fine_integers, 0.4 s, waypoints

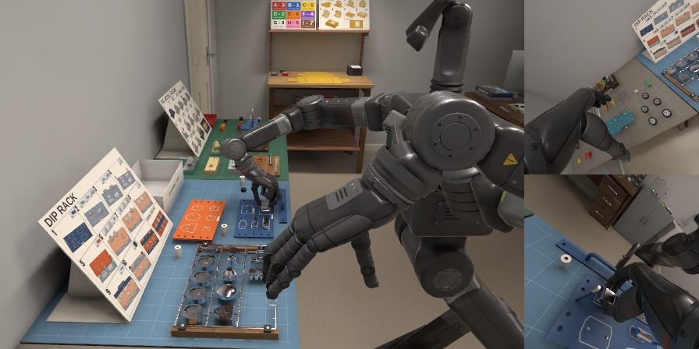R 393 -339 34, 0 0 -100, -100 0 0, 24, tips 15 27 124, 24 65 125, 7 65 125, -10 43 56, -22 42 51. L 305 473 371, 0 0 -100, -100 0 0, 96, tips 15 12 123, 21 -106 124, 4 -106 125, -13 -107 122, -28 -104 102. Base. Camera 365 869 687, 3 -91 -42, -100 -3 0
39312,-33927,3354,-22203,22207,-29,2359,1530,2655,12425,2409,6520,12537,676,6509,12538,-995,4315,5568,-2178,4174,5056,30458,47297,37053,-22220,22189,-60,9600,1503,1199,12308,2112,-10565,12424,398,-10618,12530,-1256,-10691,12154,-2816,-10436,10223,0,0,0

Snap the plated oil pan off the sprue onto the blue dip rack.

39310,-33954,3363,-22208,22210,-31,2676,1526,2538,12427,2380,6737,12536,682,6750,12537,-1007,4341,5549,-2140,4175,5054,30466,47285,37054,-22221,22191,-61,9600,1502,1199,12309,2112,-10565,12424,398,-10618,12530,-1257,-10691,12154,-2816,-10436,10223,-4,-16,-1
